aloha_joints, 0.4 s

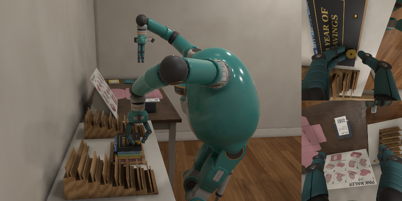R joints 106 95 -58 109 116 -110 -45, 386 -343 368, 1 0 -100, 0 100 0, 126, tips 0 -75 146, 12 74 147, -12 74 147. L joints 99 83 -98 130 -95 65 -101, 367 258 81, 1 -1 -100, -98 -19 -1, 30, tips 0 23 145, 12 -24 147, -12 -23 147. Torso joints 452. Base. Camera 285 1313 576, 2 -96 -28, -100 -3 1
[1.724, 1.452, -1.704, 2.265, -1.650, 1.138, -1.766, 0.23, 0.000, 0.023, 0.145, 0.012, -0.024, 0.147, -0.012, -0.023, 0.147, 1.858, 1.659, -1.013, 1.903, 2.016, -1.917, -0.786, 1.00, 0.000, -0.075, 0.146, 0.012, 0.074, 0.147, -0.012, 0.074, 0.147, 0.452, 0.000, 0.000, 0.000]

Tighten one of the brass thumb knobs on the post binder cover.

[1.718, 1.446, -1.691, 2.261, -1.649, 1.150, -0.913, 0.25, 0.000, 0.024, 0.145, 0.012, -0.024, 0.147, -0.012, -0.023, 0.146, 1.860, 1.659, -1.011, 1.903, 2.017, -1.918, -0.785, 1.00, 0.000, -0.075, 0.146, 0.012, 0.074, 0.147, -0.012, 0.074, 0.147, 0.451, 0.000, 0.000, 0.000]
